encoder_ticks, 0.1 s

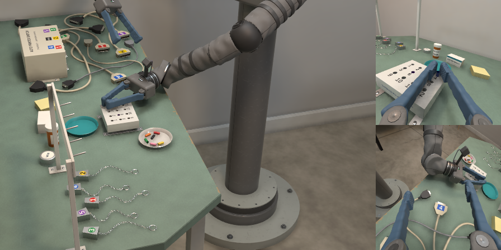R joints 26 72 -34 113 134 -68 110, 453 -241 147, 14 77 -62, 92 13 38, 124. L joints 68 -5 -123 66 7 -89 -26, 692 -109 59, 99 -14 -3, -14 -99 2, 6. Camera 1866 1102 1128, -66 -50 -57, -62 79 3
2347,2870,1657,3336,3571,1276,3300,124,2826,1991,651,2798,2132,1035,1751,6

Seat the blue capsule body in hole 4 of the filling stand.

2347,2870,1657,3337,3571,1276,3300,124,2825,1993,652,2803,2132,1029,1751,8
